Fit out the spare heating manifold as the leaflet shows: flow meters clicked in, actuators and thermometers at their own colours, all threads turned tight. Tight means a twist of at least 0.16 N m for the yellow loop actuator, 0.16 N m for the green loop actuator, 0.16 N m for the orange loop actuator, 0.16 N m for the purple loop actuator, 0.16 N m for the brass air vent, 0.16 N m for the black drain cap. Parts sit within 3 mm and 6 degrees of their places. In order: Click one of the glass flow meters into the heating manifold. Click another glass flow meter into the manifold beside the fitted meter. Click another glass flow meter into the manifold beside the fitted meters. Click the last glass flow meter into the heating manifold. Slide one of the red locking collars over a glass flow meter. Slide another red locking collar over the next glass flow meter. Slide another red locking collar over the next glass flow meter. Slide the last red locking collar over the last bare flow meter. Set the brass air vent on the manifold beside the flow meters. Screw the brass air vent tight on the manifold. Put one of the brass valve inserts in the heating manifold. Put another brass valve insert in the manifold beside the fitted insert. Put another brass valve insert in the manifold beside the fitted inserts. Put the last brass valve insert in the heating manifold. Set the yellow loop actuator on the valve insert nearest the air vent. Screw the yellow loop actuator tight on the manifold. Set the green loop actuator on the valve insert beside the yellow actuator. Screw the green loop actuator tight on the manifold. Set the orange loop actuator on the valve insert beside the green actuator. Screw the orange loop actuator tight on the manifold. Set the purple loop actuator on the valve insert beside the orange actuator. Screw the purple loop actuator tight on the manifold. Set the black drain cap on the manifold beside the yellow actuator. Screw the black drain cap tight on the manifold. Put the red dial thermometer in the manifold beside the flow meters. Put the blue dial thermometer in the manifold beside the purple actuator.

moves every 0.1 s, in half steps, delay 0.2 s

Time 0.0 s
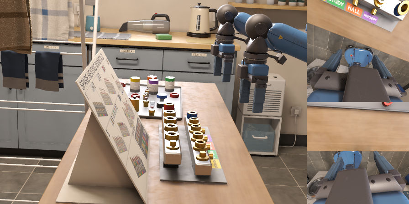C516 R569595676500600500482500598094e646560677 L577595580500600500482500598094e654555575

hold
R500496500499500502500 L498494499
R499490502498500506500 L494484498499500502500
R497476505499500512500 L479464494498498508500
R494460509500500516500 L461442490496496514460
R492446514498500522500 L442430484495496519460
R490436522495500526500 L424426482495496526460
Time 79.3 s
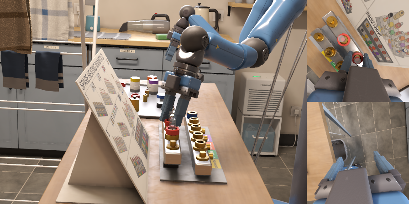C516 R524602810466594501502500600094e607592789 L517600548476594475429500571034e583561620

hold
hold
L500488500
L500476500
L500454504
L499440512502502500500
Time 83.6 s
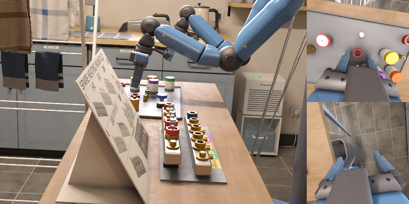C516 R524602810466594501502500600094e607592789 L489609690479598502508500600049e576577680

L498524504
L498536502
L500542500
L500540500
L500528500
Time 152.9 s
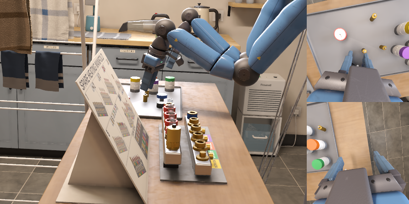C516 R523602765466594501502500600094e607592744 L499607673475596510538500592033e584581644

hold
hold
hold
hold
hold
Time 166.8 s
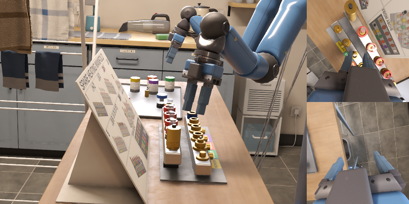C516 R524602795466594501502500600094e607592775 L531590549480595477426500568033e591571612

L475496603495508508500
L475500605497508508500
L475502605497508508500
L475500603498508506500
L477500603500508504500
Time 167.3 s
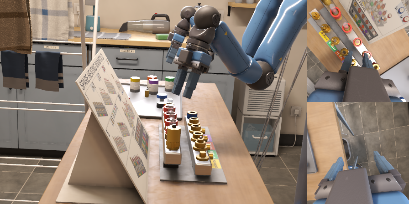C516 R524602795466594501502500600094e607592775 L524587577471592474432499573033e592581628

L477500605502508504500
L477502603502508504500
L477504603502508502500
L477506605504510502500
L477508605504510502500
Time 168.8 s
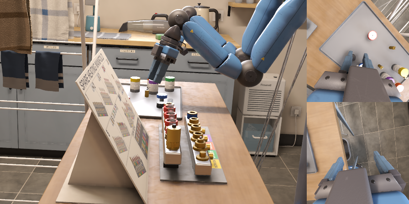C516 R524602795466594501502500600094e607592775 L505598663467593486450496586033e592586662

L481514599501510490500
L482512593501508492500
L485508577500506496500
L490504557500504498500
L494502534
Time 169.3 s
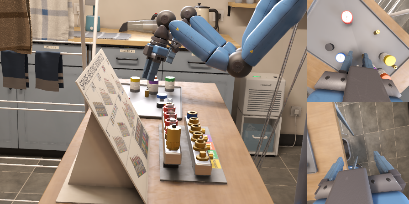C516 R524602795466594501502500600094e607592775 L500602689475596488456500590033e584581673

L497500514
L500498504
hold
L500500500
hold
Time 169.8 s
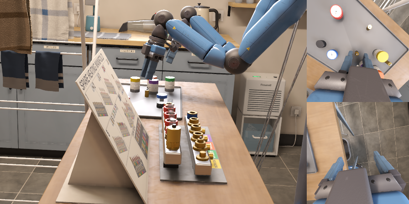C516 R524602795466594501502500600094e607592775 L499602696475596488457500590033e582578677

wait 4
L502504500
L502510500
L502526500
L502540500
L502548500
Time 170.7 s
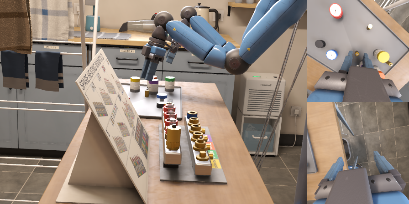C516 R524602795466594501502500600094e607592775 L499604696475596488457500590033e582579677

L500546500500502500500
L500532500
L500516500
hold
hold
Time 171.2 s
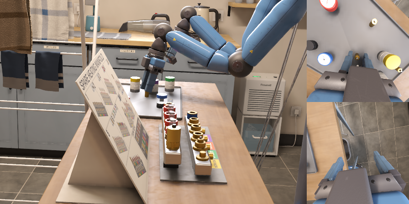C516 R524602795466594501502500600094e607592775 L499615696475596488458500591033e585581676

L500498498500500500467
hold
L500500500
hold
hold
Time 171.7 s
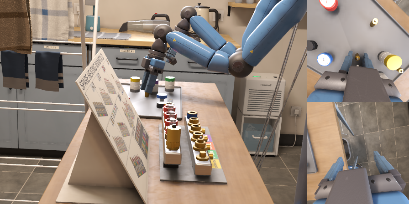C516 R524602795466594501502500600094e607592775 L499616696475596488458500591033e586581676

hold
hold
hold
L500490496
L503476488502498502500
L506452470502496506500
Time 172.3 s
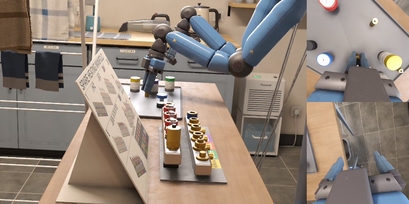C516 R524602795466594501502500600094e607592775 L499616696475596488458500591014e586581676

L511434451501496508500
L515428431503494512500
L515430421503492518500
L516436413501492516500
L518440409499492512500
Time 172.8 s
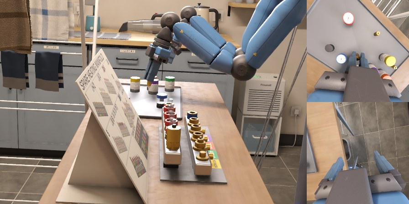C516 R524602795466594501502500600094e607592775 L502600683467594490455494589014e588583672

L520458405498492506500
L523476399496490504500
L525490393496490502500
L525496391496490500500
L525498391496490498500
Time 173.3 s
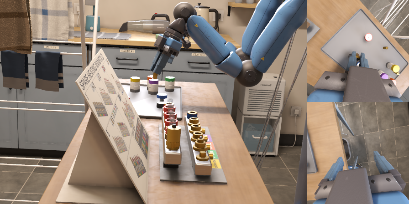C516 R524602795466594500502500600094e607592775 L507589657460590486449491585014e592586662

L525500393496492500500
L525500395496492500500
L527498396496490500500
L527498394498490498500
L527500394498490498500
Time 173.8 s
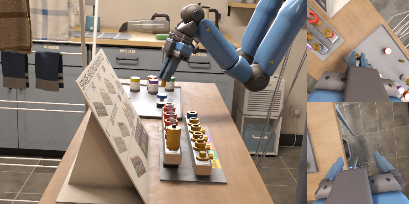C516 R524602795466594501502500600094e607592775 L514588628462590480442493581014e595588652

L527500394496490498500
L527498394496490496500
L527498396498490496500
L527500396500490496500
L527500396500492494500
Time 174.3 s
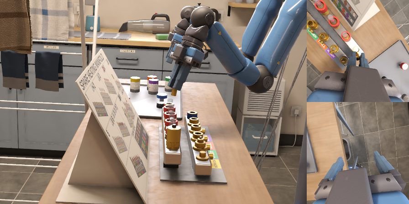C516 R524602795466594501502500600094e607592775 L522588598466591475434496575014e596587641

L527502396501492492500
L527510398503490492500
L527518400505490492500
L527526402507492490500
L526532408509492491500
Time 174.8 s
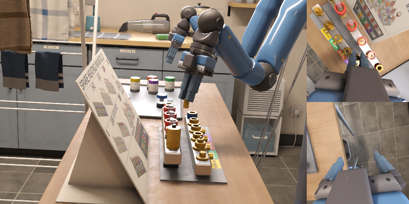C516 R524602795466594501502500600094e607592775 L529590569474593475428499569014e594582628

L521530423507492492500
L516526443502494496500
L510516469
L505506486
L500502498500500500500
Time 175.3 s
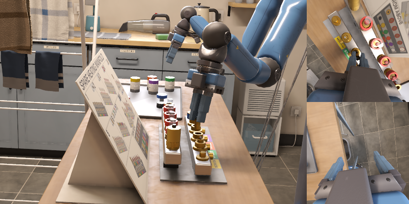C516 R524602795466594501502500600094e607592775 L535598548482596479424500564014e594575615

hold
hold
hold
hold
hold
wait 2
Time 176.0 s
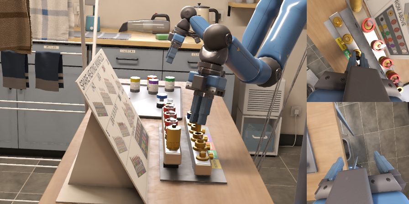C516 R524602795466594501502500600094e607592775 L535599548482596479424500564014e594575615

hold
L500502498
L500504498
L502506500
L502508502
L500508500
L500508500
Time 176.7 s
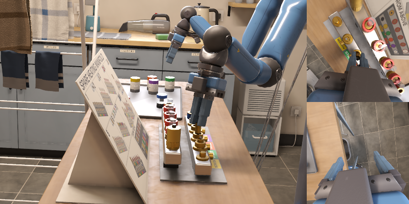C516 R524602795466594501502500600094e607592775 L535600547482596479424500564014e594575615

L500506500
L500504500
hold
hold
hold
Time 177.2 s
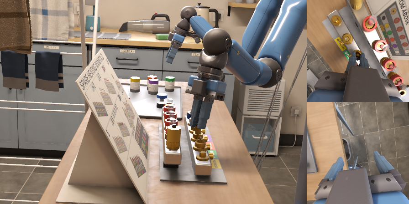C516 R524602795466594501502500600094e607592775 L535602547482596479424500564014e594576615

L500504500
L500510500
L500512500
L500510500
L500508500
L500506500
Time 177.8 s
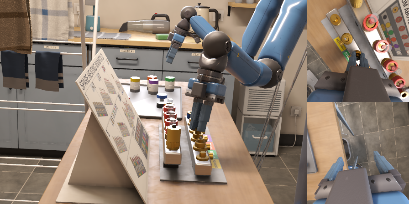C516 R524602795466594501502500600094e607592775 L535604547482596479424500564014e595576616

hold
hold
hold
L500500500500500500512
hold
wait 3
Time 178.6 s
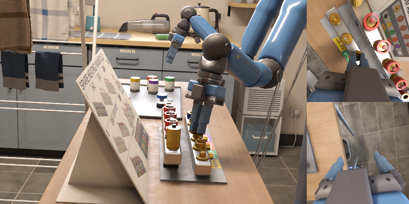C516 R524602795466594501502500600094e607592775 L535605547482596479424500564014e595576616

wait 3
L500492500
L500482502
L495464512500502500500
L488448525498506500507
L479440547496510502500
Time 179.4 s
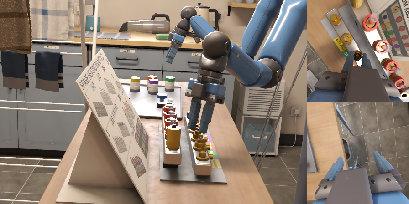C516 R524602795466594501502500600094e607592775 L535603548482596479424500564026e595576616

L469440566496514506500
L463452580496516506500
L458466589496518504500
L457482595498520504500
L455494597500520504500
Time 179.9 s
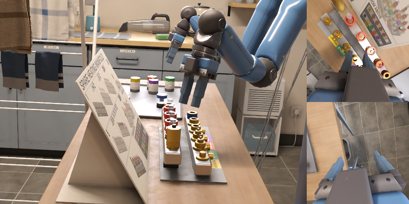C516 R524602795466594501502500600094e607592775 L528589562477595477431500572033e591577621

L455500597500520502500
L455500597500522502500
L457500597500522502500
L457500597500520502500
L455500597500520502500
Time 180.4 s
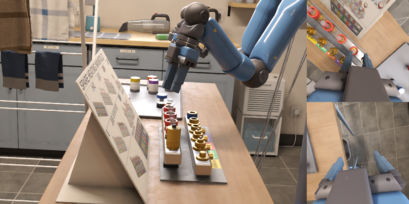C516 R524602795466594501502500600094e607592775 L516586589470593481446500584033e588580632

L455500597500520502500
L457504597500522500500
L457508599502522500500
L459512597502520500500
L459518597500520498500
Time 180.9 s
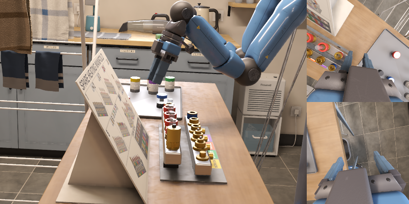C516 R524602795466594501502500600094e607592775 L504587616466593486463500593033e584581643

L459522597500520498500
L459528595502520498500
L460532593502520500500
L460534593500520500500
L460532593500520502500
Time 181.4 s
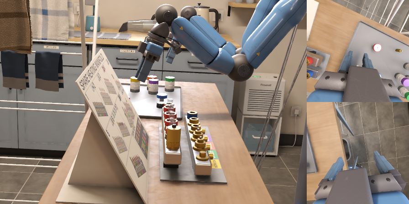C516 R524602795466594501502500600094e607592775 L493593643466594493482500598033e580579653

L460532593502520502500
L460532593502520502500
L460530593500520504500
L462526594500520504500
L462522588502518502500
